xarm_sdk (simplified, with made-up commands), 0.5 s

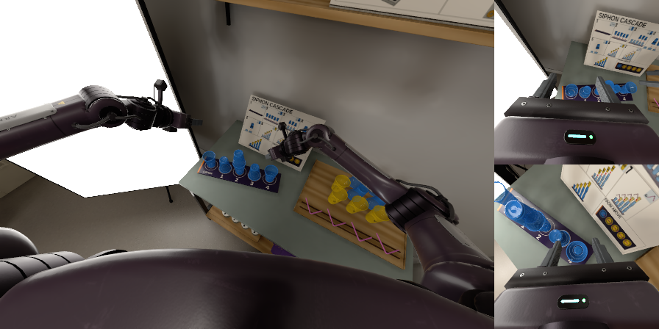R 602 -73 965, 43 27 -86, 50 -86 -2, 60. L 598 269 1145, 71 -23 -66, -30 -95 1, 77. Base. Camera 128 8 1563, 56 5 -83, 9 -100 0
right.set_servo_cartesian([601.5, -73.1, 964.6, -178.8, -30.1, 29.6])
right.set_gripper_position(461)
left.set_servo_cartesian([598.1, 268.6, 1144.6, 179.4, -48.3, -17.0])
left.set_gripper_position(598)
base.move(0.0, 0.0, 0.0)

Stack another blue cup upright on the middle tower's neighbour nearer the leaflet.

right.set_servo_cartesian([597.8, -201.6, 949.9, -179.4, -27.9, 13.9])
left.set_servo_cartesian([597.8, 268.1, 1144.8, 179.4, -48.3, -17.0])
base.move(0.0, -0.1, 0.0)
